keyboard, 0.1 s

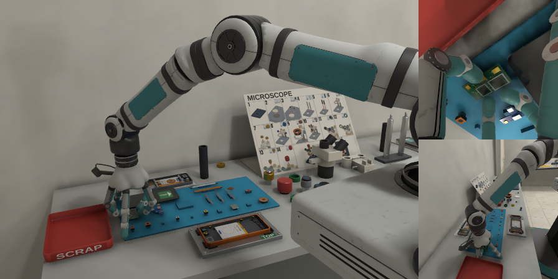R -230 486 863, 0 100 0, 94 0 33, 31, tips 0 -24 133, 104 -34 137, 13 19 133, -13 19 133, -107 -35 135. Base. Camera 501, -1 31 95, 100 4 0

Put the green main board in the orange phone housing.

> d8 r6 s2 x15
